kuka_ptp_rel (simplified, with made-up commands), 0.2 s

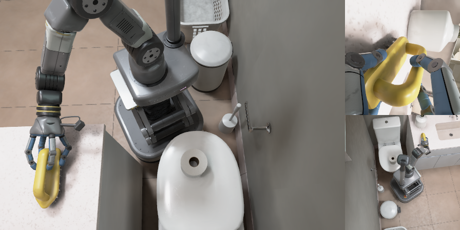R joints 83 13 130 -72 -53 82, 242 -389 448, 82 -46 -33, -14 -72 68, 50, tips 0 -38 123, 23 0 125, 0 26 126, -46 0 124. Torso joints 49. Camera 494 -111 1096, -32 13 -94, 45 89 -3

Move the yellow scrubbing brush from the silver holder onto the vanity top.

PTP_REL {A1 0.12, A2 0.89, A3 0.08, A4 0.56, A5 -0.36, A6 -1.10}
GRIP(30.3)
